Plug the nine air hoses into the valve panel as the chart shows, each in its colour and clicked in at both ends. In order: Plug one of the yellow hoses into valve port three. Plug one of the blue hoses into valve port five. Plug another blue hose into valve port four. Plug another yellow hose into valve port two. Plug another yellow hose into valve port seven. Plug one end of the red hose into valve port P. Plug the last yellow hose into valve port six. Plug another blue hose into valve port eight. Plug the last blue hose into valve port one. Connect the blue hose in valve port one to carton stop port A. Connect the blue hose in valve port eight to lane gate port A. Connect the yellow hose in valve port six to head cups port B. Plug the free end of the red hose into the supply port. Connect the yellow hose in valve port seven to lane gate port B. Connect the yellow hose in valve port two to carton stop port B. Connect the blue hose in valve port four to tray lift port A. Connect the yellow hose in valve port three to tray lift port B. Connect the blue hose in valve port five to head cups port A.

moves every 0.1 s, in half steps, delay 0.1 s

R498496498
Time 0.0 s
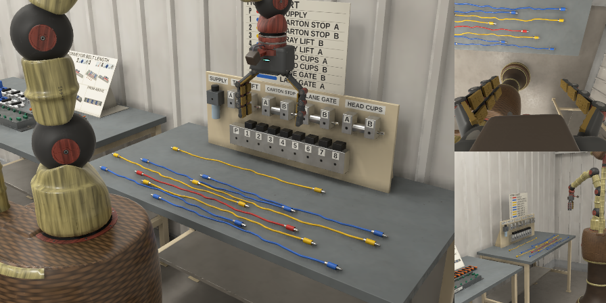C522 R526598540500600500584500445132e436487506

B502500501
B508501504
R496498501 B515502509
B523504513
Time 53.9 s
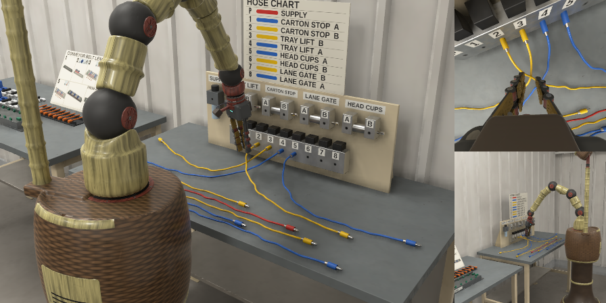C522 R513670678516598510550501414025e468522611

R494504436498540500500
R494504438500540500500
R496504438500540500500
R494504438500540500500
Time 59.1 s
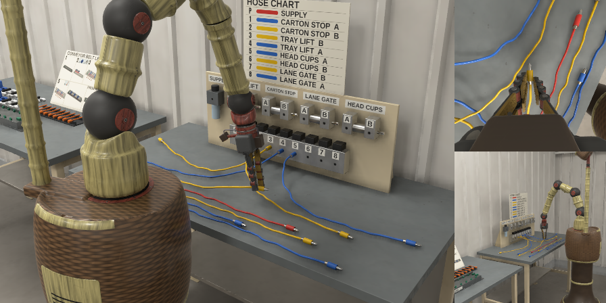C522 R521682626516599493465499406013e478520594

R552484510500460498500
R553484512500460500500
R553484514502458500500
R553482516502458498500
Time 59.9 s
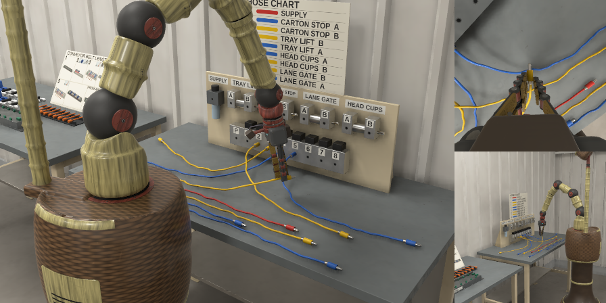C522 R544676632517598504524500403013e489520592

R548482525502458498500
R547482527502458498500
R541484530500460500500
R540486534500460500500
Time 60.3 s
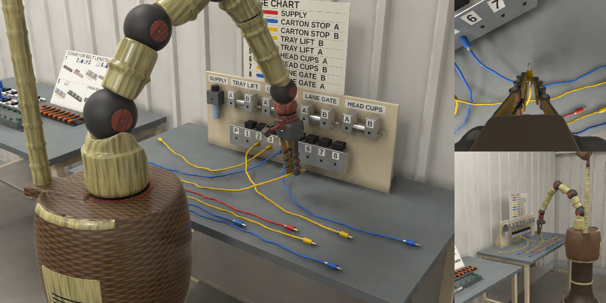C522 R554673637516598509551500414013e493522591

R538496536500460500500
R539504540502460498500
R542514548502468498500
R543520554502478498500
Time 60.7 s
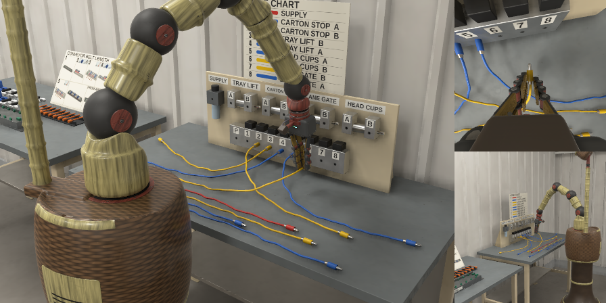C522 R562673644512598513572500431013e498527593

R538514549
R526506536
R513496518
hold
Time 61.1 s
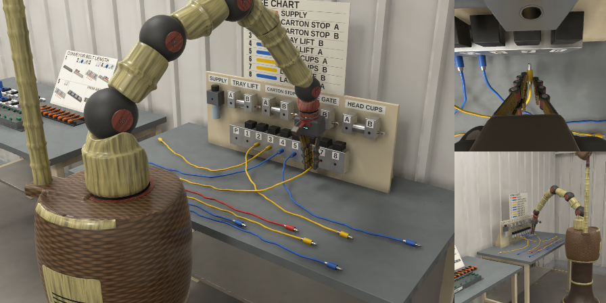C522 R571677654511598514579500438013e503535598

hold
hold
hold
hold
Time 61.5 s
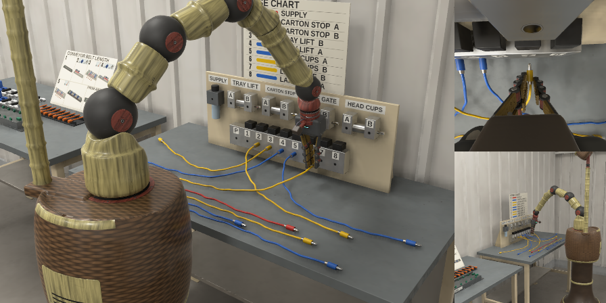C522 R571676655512598515579500438013e503535598

R498496498500498500500
R496494499
hold
hold
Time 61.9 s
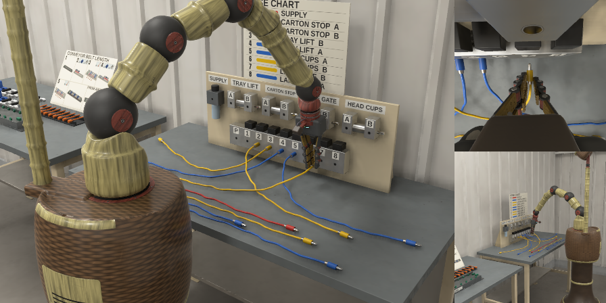C522 R571676655512598515579500439013e503535598

hold
R503496508
R508496515502500500500
R511496518
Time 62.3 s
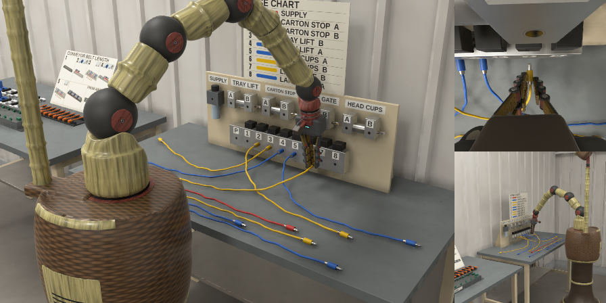C522 R572676656511598515579500439013e503536598

R511496517
R508494513
R508494513
R510492515
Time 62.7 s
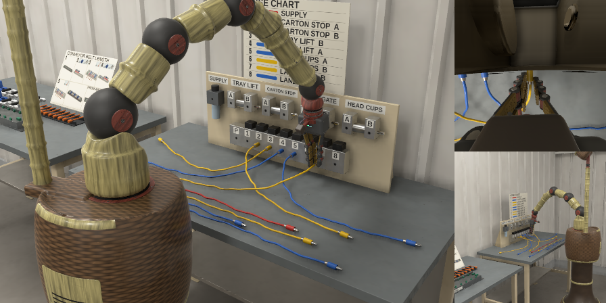C522 R574676659511598515579500439013e504538599

R513490518
R513490518
R513490518
R513490518
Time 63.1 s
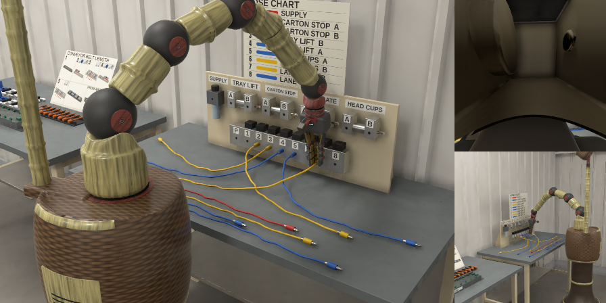C522 R575676660510599514579501439013e505540601

R511492517
R501494504
R495494497
R493494495504500497500
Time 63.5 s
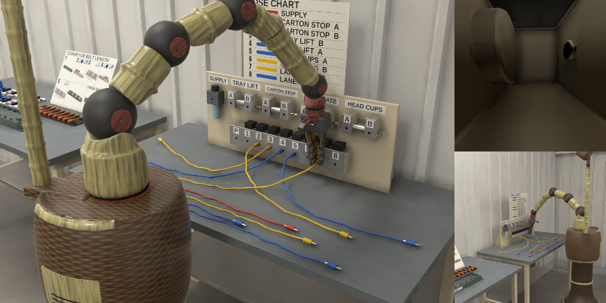C522 R576676661511598514579500439013e505541601

hold
hold
R495494497500500500511
hold
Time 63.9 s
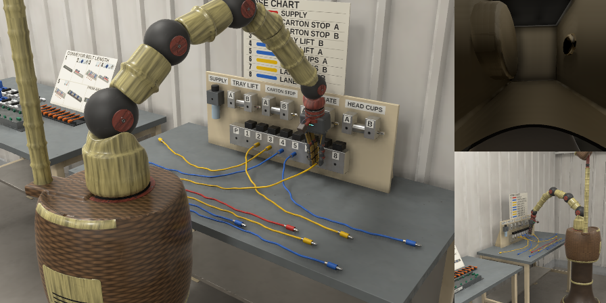C522 R576676661511598515579500439013e505539600

hold
hold
hold
hold
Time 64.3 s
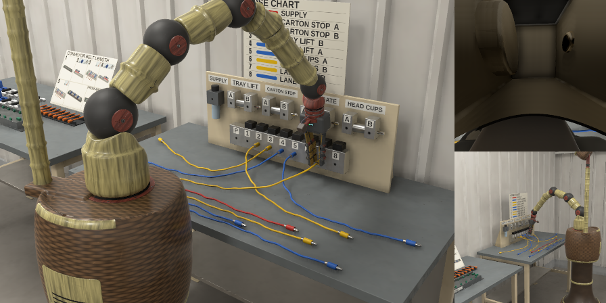C522 R575676661511598515579500439025e505539600

R495494497
R488480488
R472464474
R442458465502496500500
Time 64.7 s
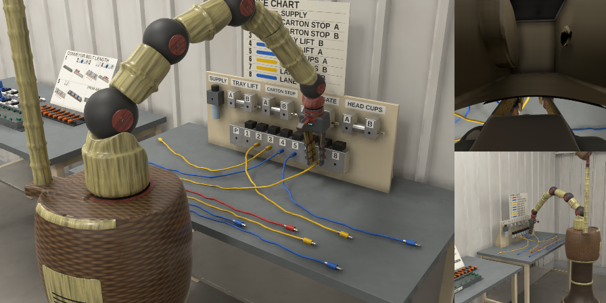C522 R574674660511598515579500439025e504538600

R409468464500492500500
R387482479500482500500
R378494499498470500500
R377502514498464502500
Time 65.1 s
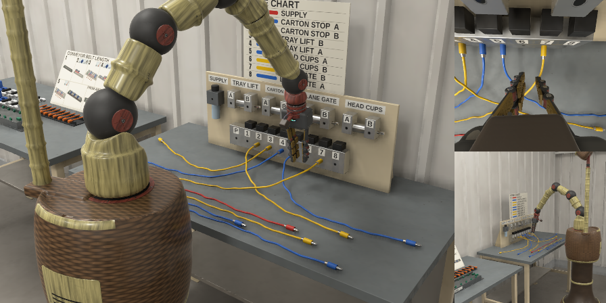C522 R556669654511598517584500446025e495526595

R378504521498462502500
R376504522498462502500
R376502524500460500500
R376502522500460502500
